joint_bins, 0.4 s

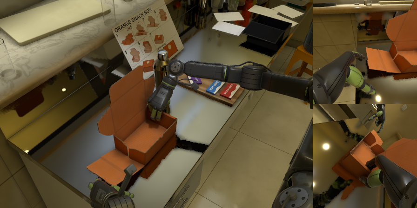R joints 69 18 -63 43 101 -71 -83, 617 -93 42, 16 8 -98, -7 100 6, 3, tips 16 35 124, 23 54 124, 5 53 123, -10 43 54, -22 41 51. L joints 49 71 -61 103 67 -34 59, 526 286 79, 12 -56 -82, -98 -21 0, 96, tips 15 13 123, 24 -106 124, 6 -106 125, -10 -40 66, -21 -39 60. Torso joints 389. Base. Camera 115 620 911, 43 -60 -67, -82 -58 -1

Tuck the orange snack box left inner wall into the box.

128 128 128 128 128 128 128 1 128 128 128 128 128 128 128 128 128 128 128 128 128 128 128 106 112 134 142 51 120 202 255 128 128 128 128 128 128 128 128 128 128 128 128 128 128 128 128 128 128 128
